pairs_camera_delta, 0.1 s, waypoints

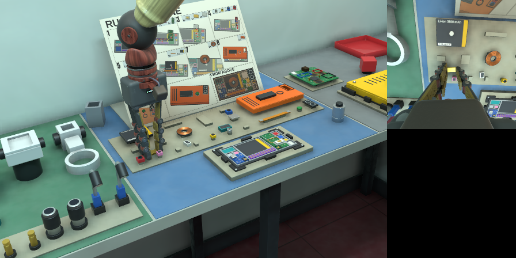R -98 41 1019, 6 88 48, 84 -31 46, 24. Camera 545, -6 -87 -48

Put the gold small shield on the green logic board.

position x=+0 y=+1 z=+0 rotation rx=+0.1 ry=-0.1 rz=+0.0 grip=+7
